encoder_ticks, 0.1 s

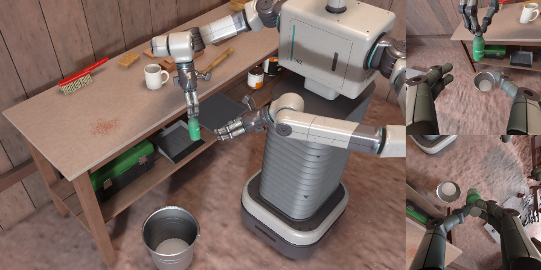R joints 61 44 -34 99 -105 102 160, 557 -196 1028, 15 30 -94, 49 81 33, 10, tips 0 -13 145, 12 12 146, -12 15 147. L joints 92 43 -89 108 -96 33 -108, 536 -56 1026, 35 -74 -57, -93 -25 -25, 76, tips 0 47 146, 12 -45 147, -12 -45 147. Torso joints 241. Camera 1249 545 1890, -51 -51 -69, -70 71 -1
2737,2551,1664,3177,852,3209,3866,10,0,-13,145,12,12,146,-12,15,147,3090,2542,1036,3279,959,2427,824,76,0,47,146,12,-45,147,-12,-45,147,241

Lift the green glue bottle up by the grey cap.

2742,2511,1655,3187,839,3194,3933,0,0,7,135,12,-2,140,-12,-4,139,3091,2542,1037,3279,959,2428,826,76,0,47,146,12,-46,147,-12,-46,147,241
